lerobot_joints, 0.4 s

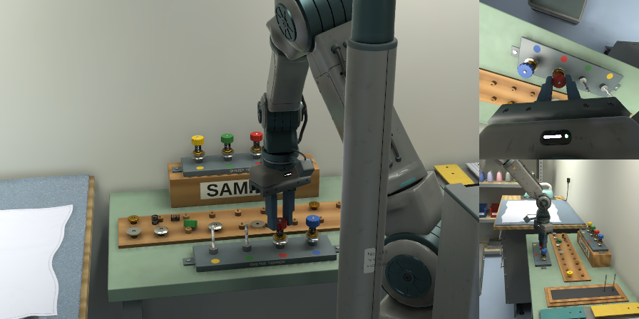R joints -45 25 -38 121 24 41 152, 465 98 72, 0 0 -100, -35 94 0, 25. Torso joints 507. Base. Camera -845 465 791, 90 -20 -40, -22 -97 -2
{"j1.pos": -45.1, "j2.pos": 25.5, "j3.pos": -37.6, "j4.pos": 121.0, "j5.pos": 23.5, "j6.pos": 40.9, "j7.pos": 151.6, "grip.pos": 23, "t1.pos": 506.7, "forward.pos": 0.0, "left.pos": 0.0, "turn_left.pos": 0.0}

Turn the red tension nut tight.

{"j1.pos": -45.3, "j2.pos": 25.8, "j3.pos": -37.9, "j4.pos": 120.8, "j5.pos": 24.0, "j6.pos": 40.9, "j7.pos": 152.9, "grip.pos": 34, "t1.pos": 506.6, "forward.pos": -0.1, "left.pos": 0.0, "turn_left.pos": 0.0}
